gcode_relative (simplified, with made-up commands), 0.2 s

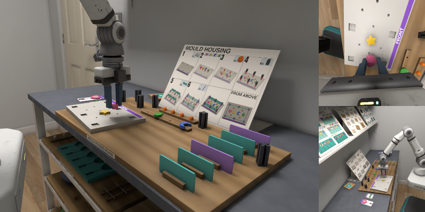R 433 250 85, 0 0 -100, 91 41 0, 30. Camera 241 -497 305, 41 86 -29, 90 -43 2

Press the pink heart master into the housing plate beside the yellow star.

G91 G1 X-7.6 Y3.7 Z-14.5 A-0.1 B-0.1 C-10.2 S0.0
